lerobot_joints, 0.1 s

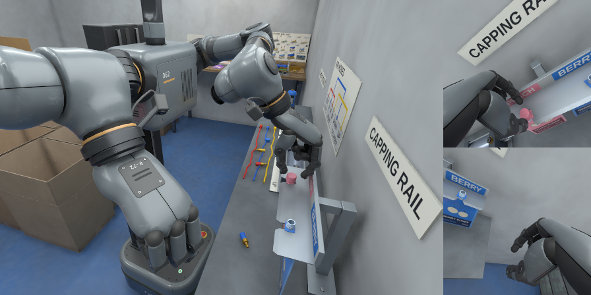R joints 123 136 -114 111 -95 67 -164, 434 -495 1091, -1 -1 -100, 95 -31 -1, 13, tips 17 26 123, 25 67 125, 6 44 75, -13 40 67. L joints 110 9 -85 77 73 -89 107, 555 -211 1071, 1 0 -100, -96 -27 -1, 14, tips 16 -25 123, 25 -67 125, 6 -43 74, -13 -40 67. Torso joints 641. Base. Camera 564 -643 1358, -33 79 -51, 91 41 3
{"right_j1.pos": 123.1, "right_j2.pos": 136.4, "right_j3.pos": -113.7, "right_j4.pos": 110.6, "right_j5.pos": -95.2, "right_j6.pos": 66.9, "right_j7.pos": -164.2, "right_grip.pos": 13, "right_thumb_x.pos": 16.8, "right_thumb_y.pos": 25.9, "right_thumb_z.pos": 123.5, "right_index_x.pos": 25.3, "right_index_y.pos": 66.5, "right_index_z.pos": 125.0, "right_middle_x.pos": 5.6, "right_middle_y.pos": 43.9, "right_middle_z.pos": 74.8, "right_ring_x.pos": -13.1, "right_ring_y.pos": 40.2, "right_ring_z.pos": 66.7, "left_j1.pos": 109.9, "left_j2.pos": 8.6, "left_j3.pos": -85.0, "left_j4.pos": 76.6, "left_j5.pos": 73.2, "left_j6.pos": -88.7, "left_j7.pos": 106.6, "left_grip.pos": 15, "left_thumb_x.pos": 16.3, "left_thumb_y.pos": -24.9, "left_thumb_z.pos": 123.5, "left_index_x.pos": 25.4, "left_index_y.pos": -67.3, "left_index_z.pos": 124.6, "left_middle_x.pos": 5.6, "left_middle_y.pos": -43.4, "left_middle_z.pos": 74.5, "left_ring_x.pos": -13.1, "left_ring_y.pos": -40.4, "left_ring_z.pos": 66.5, "t1.pos": 641.0, "forward.pos": 0.0, "left.pos": 0.0, "turn_left.pos": 0.0}

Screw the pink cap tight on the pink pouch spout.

{"right_j1.pos": 123.1, "right_j2.pos": 136.4, "right_j3.pos": -113.6, "right_j4.pos": 110.6, "right_j5.pos": -95.2, "right_j6.pos": 66.9, "right_j7.pos": -164.1, "right_grip.pos": 14, "right_thumb_x.pos": 17.1, "right_thumb_y.pos": 25.7, "right_thumb_z.pos": 123.4, "right_index_x.pos": 25.6, "right_index_y.pos": 67.2, "right_index_z.pos": 125.1, "right_middle_x.pos": 5.6, "right_middle_y.pos": 44.1, "right_middle_z.pos": 74.3, "right_ring_x.pos": -13.2, "right_ring_y.pos": 40.3, "right_ring_z.pos": 66.2, "left_j1.pos": 110.9, "left_j2.pos": 0.5, "left_j3.pos": -84.4, "left_j4.pos": 64.9, "left_j5.pos": 77.1, "left_j6.pos": -98.0, "left_j7.pos": 116.9, "left_grip.pos": 14, "left_thumb_x.pos": 15.9, "left_thumb_y.pos": -25.3, "left_thumb_z.pos": 123.5, "left_index_x.pos": 25.3, "left_index_y.pos": -67.3, "left_index_z.pos": 124.6, "left_middle_x.pos": 5.6, "left_middle_y.pos": -43.4, "left_middle_z.pos": 74.6, "left_ring_x.pos": -13.2, "left_ring_y.pos": -40.5, "left_ring_z.pos": 66.6, "t1.pos": 641.0, "forward.pos": 0.0, "left.pos": 0.0, "turn_left.pos": 0.0}
